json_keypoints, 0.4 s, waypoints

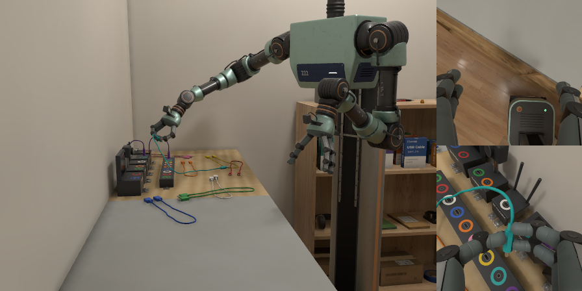R 520 -547 934, 71 17 -68, 40 -90 19, 4, tips 0 -11 128, 12 10 130, -12 9 131. L 416 234 950, 41 0 -91, 0 -100 0, 126, tips 0 75 145, 12 -74 147, -12 -74 147. Base. Camera 1347 1128 1228, -55 -81 -17, -83 56 -1
{"right": {"points": [434.3, -567.7, 1015.9, 515.0, -536.6, 931.9, 524.5, -558.2, 936.6], "thumb": [0.0, -11.5, 128.3], "index": [11.5, 10.3, 129.7], "middle": [-11.5, 9.1, 130.9]}, "left": {"points": [366.6, 234.1, 1059.6, 415.6, 161.3, 949.8, 415.6, 307.4, 950.2], "thumb": [0.0, 75.1, 145.4], "index": [11.5, -74.1, 146.5], "middle": [-11.5, -74.1, 146.5]}, "base": [0.0, 0.0, 0.000]}

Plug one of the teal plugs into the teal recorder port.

{"right": {"points": [434.5, -566.8, 963.9, 546.7, -572.0, 920.5, 546.0, -591.4, 925.7], "thumb": [0.0, 6.3, 115.2], "index": [11.5, -4.3, 120.5], "middle": [-11.5, -9.3, 118.6]}, "left": {"points": [366.3, 234.1, 1059.6, 415.4, 161.3, 949.9, 415.4, 307.4, 950.3]}, "base": [-0.1, -0.1, -0.001]}
